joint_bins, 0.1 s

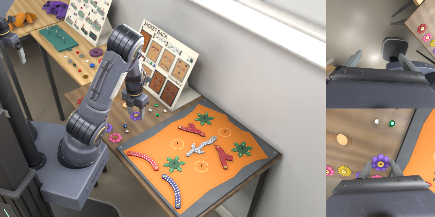R joints 10 19 -1 126 -34 36 35, 345 -271 71, 0 1 -100, -30 -95 -1, 54. L joints -22 -4 -24 110 -22 75 5, 340 300 259, 0 0 -100, 0 -100 0, 110. Torso joints 502. Base. Camera -644 -695 1086, 71 21 -68, 29 -96 0

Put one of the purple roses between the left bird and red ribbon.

141 123 125 127 132 127 109 103 128 128 128 128 128 128 128 255 128 128 128 128
